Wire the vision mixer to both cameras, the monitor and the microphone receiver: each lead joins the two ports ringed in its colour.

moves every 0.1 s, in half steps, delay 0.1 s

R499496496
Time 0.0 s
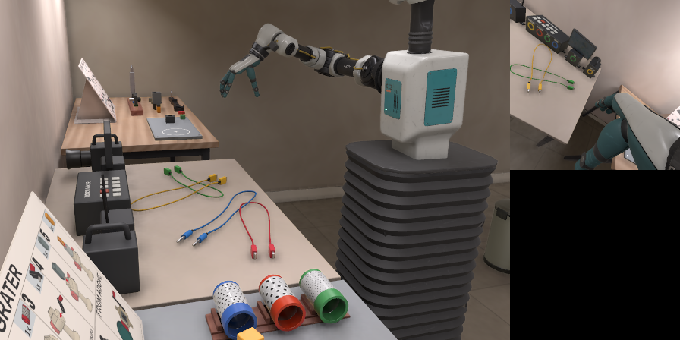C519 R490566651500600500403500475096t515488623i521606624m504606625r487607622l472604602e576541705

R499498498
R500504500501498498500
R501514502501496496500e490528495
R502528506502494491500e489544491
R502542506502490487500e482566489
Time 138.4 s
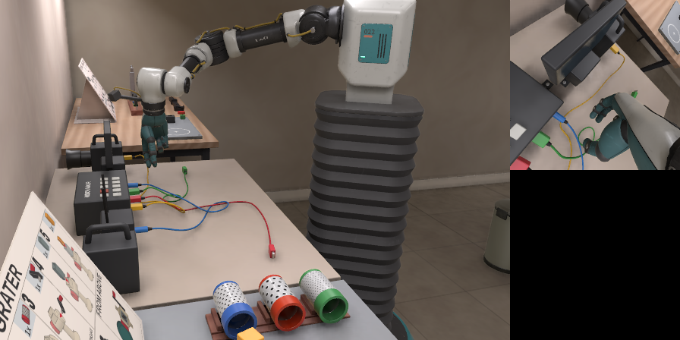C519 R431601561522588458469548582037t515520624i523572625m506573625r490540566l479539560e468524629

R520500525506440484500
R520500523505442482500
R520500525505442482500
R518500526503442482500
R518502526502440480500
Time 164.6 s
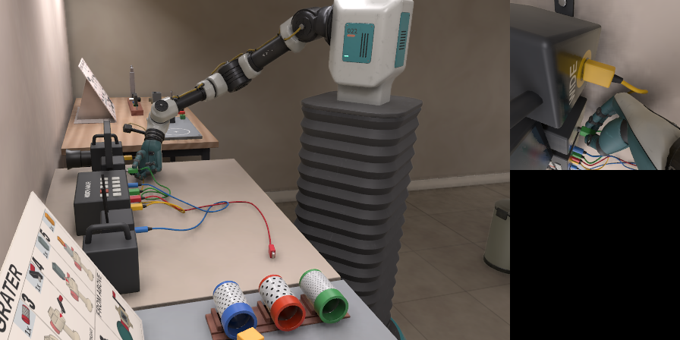C519 R412617584486505401502600505006t514528625i524549625m508549627r490543556l478542551e485551660

hold
hold
R491496492495502497500t504531489i496488495m496485491
R489496491492502494500t505536485i495486493m496483489
R484494488494500493500i494486493
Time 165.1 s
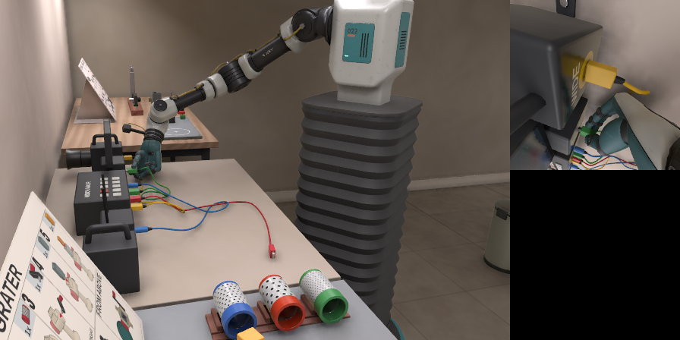C519 R411617584486504401503600504006t514528625i525549625m508549627r490543556l478542551e485551659

R483492484t505537485
R483492484m498482489
R481490485
R481490485497502503500
hold
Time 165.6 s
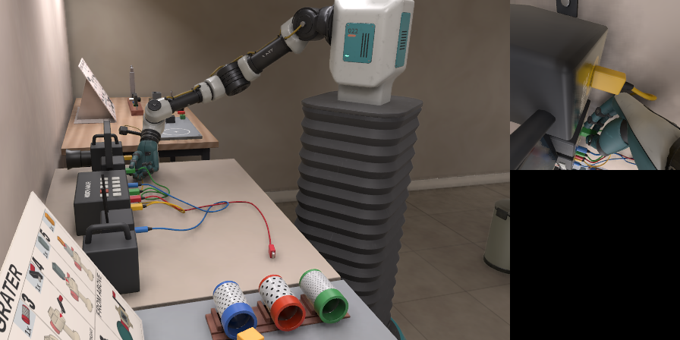C519 R409617584486503401507600502005t512528625i526547625m506549626r490543556l478542551e484553654

hold
R483490484
R482490482
hold
R484490482
R487492485
R492494488
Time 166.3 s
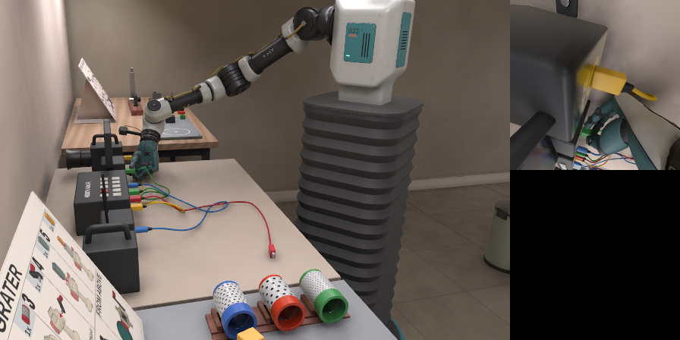C519 R409617584486503401507600502005t512528625i526547624m506549626r490543556l478542551e484553653

R497496490
R502498493
R507498496
R510500497
hold
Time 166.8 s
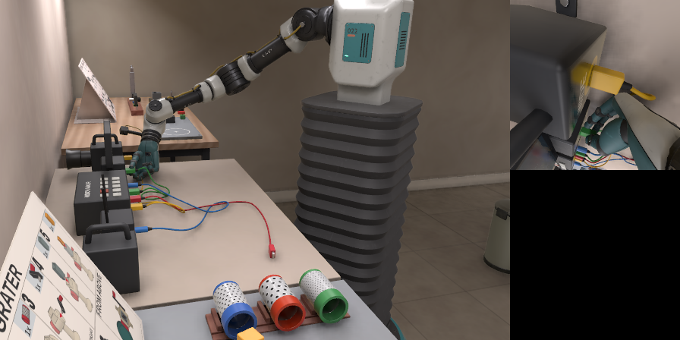C519 R410617584486503401506600502005t513528625i526548625m506549627r490543556l478542551e484552656

hold
R507500496500500500500t505535486i494489495m498483489
R505500496502500501500t504529490i495494497m499492494r500499502l500499501
R505498496504500501500t502512497i497506500m500506497r500499504l501499503
R503498497507500502500t501499499i498516501m500511498r500497507l501497506
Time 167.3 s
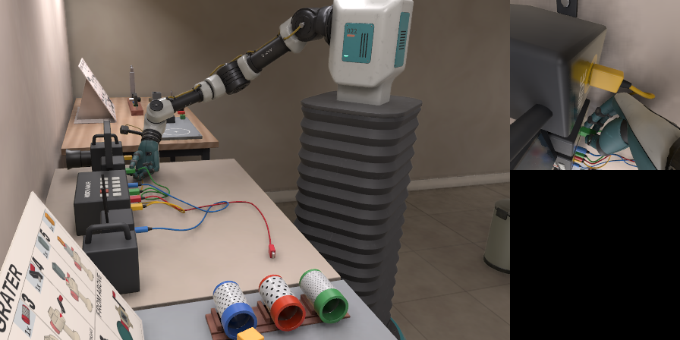C519 R410617584486504401505600503006t514529625i526549625m506550626r490542557l478541552e485552657

R503498497511500503500t501496500i500515501m500516500r500498508l501498507
R504500501516500506500t502495500i499514500m500516500r500499505
R507502510516500504500i499506500m500518501
R513502523514500504500t501500500m500518501r500500501l500500501
R521502535514500504500t500501500m500518502
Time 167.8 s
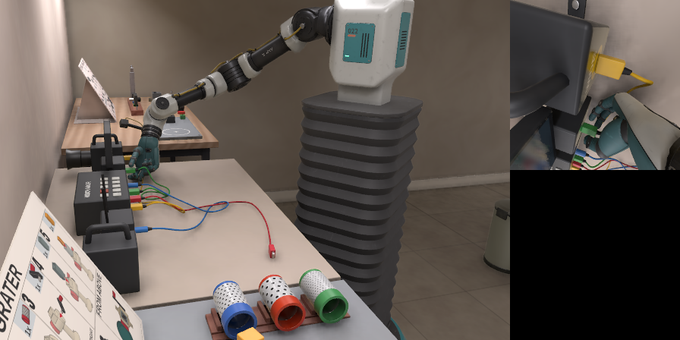C519 R410616583486514402502599514023t516526624i523567626m506560623r490540565l479539559e485550659

R532498545516496506500m500518502
R540486544518490505500m500516502
R543474539516482506500m500514502
R537468525512480505500m500508501
R528470510509484503500m500494501
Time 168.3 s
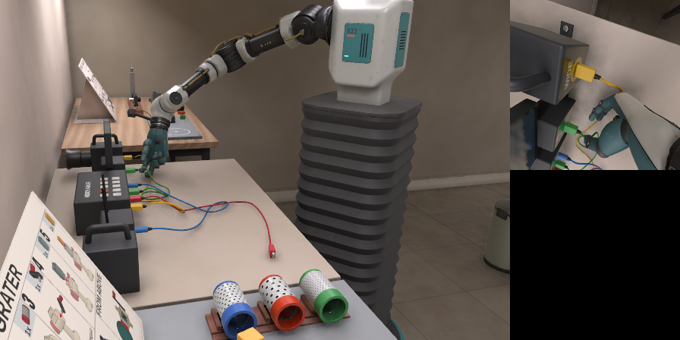C519 R417613593492526404495596527032t516527624i523567626m506579625r490540566l479539559e482534670

R519480501505490503500m500489500
Rm500489500
Rm500494499
hold
hold
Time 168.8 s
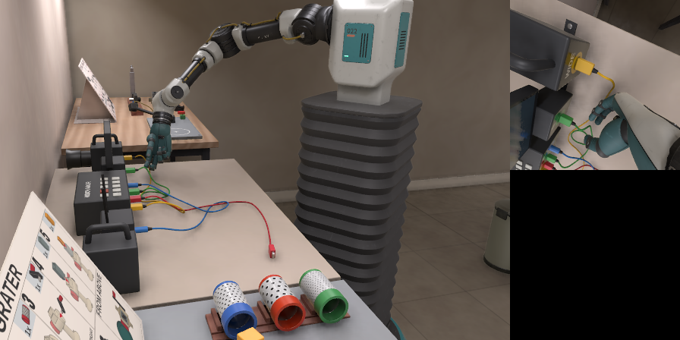C519 R420610594497529404492595529026t516527624i523567626m506567625r490540566l479539559e477521670

R504494501504492501500
R507492502512482505500
R511488503521470508500
R515484502529458512500
R517482501533452513500
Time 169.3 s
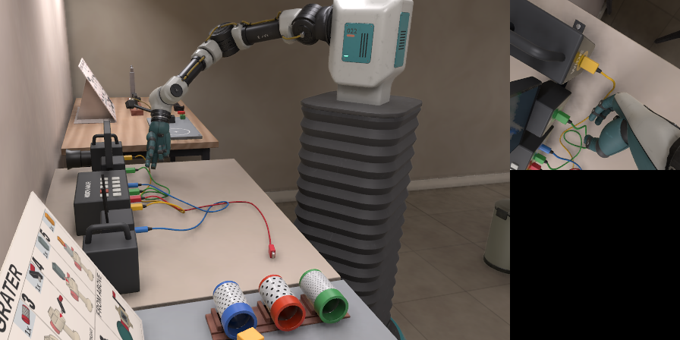C519 R422610595510538408484592537026t516527624i523567626m506567625r490540566l479539559e477521669

R520484502534450515500
R520484502534450515500
R519482501534448515500
R521482500533448513500
R523484499533450513500
